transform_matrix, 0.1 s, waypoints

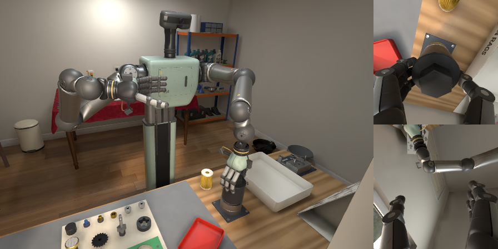R 505 -222 513, 33 94 -7, -92 34 20, 126, tips 0 -75 145, 23 74 147, 0 74 147, -23 74 147. L 648 41 146, 1 -1 -100, -26 97 -1, 84, tips 0 51 144, 23 -45 146, 0 -50 146, -23 -43 146. Base. Camera 1136 -472 710, -80 44 -42, 47 88 5
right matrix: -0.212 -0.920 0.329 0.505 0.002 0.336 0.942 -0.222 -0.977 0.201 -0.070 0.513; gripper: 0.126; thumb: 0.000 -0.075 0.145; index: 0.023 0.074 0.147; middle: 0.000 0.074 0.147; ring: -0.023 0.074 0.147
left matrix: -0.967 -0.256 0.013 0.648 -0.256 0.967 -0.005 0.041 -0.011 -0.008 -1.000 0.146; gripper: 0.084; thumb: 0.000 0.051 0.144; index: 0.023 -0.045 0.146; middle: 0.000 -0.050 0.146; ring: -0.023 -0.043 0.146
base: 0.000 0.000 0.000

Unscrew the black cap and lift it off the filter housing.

right matrix: -0.211 -0.920 0.329 0.505 0.001 0.336 0.942 -0.222 -0.977 0.199 -0.070 0.513
left matrix: -0.442 -0.897 0.012 0.645 -0.897 0.442 0.009 0.041 -0.013 -0.007 -1.000 0.147; gripper: 0.070; thumb: 0.000 0.008 0.135; index: 0.023 -0.022 0.144; middle: 0.000 -0.026 0.144; ring: -0.023 -0.019 0.143
base: 0.000 -0.001 -0.001
